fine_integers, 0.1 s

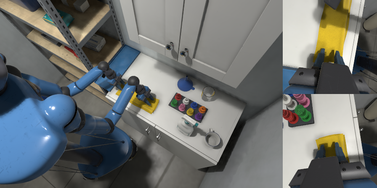R 464 -331 57, 0 -47 -88, -100 -1 1, 34. L 463 -91 58, 0 -47 -88, -100 0 0, 34. Base. Camera 96 -650 1246, 29 31 -91, 53 -84 -11
46371,-33058,5747,19553,-19390,4803,3422,46251,-9145,5765,19520,-19450,4830,3420,0,0,0

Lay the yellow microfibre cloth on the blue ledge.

46100,-33135,4116,19545,-19365,4779,6622,46046,-8689,4234,19553,-19422,4839,6620,-2,10,1
